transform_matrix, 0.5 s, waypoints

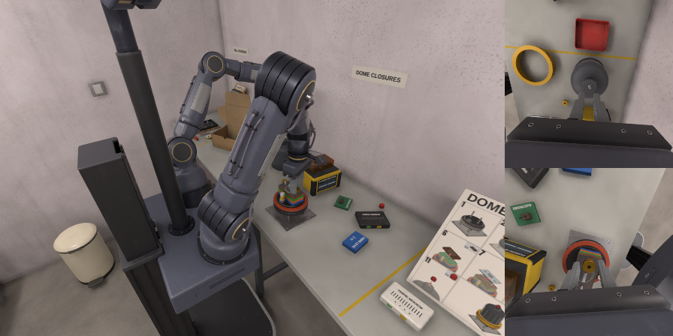R 371 -106 1007, 0 0 -100, -94 -34 0, 34. L 566 228 1069, 0 0 -100, 100 0 0, 16. Base. Camera -90 -644 1548, 40 74 -54, 86 -51 -7
right matrix: 0.345 -0.939 0.000 0.371 -0.939 -0.345 0.000 -0.106 0.000 0.000 -1.000 1.007; gripper: 0.034
left matrix: 0.001 1.000 -0.003 0.566 1.000 -0.001 0.000 0.228 0.000 -0.003 -1.000 1.069; gripper: 0.016
base: 0.000 0.000 0.000

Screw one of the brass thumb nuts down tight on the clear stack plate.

right matrix: 0.999 -0.034 -0.002 0.371 -0.034 -0.999 -0.001 -0.105 -0.002 0.002 -1.000 1.007
left matrix: 0.000 1.000 -0.001 0.566 1.000 0.000 0.000 0.228 0.000 -0.001 -1.000 1.069
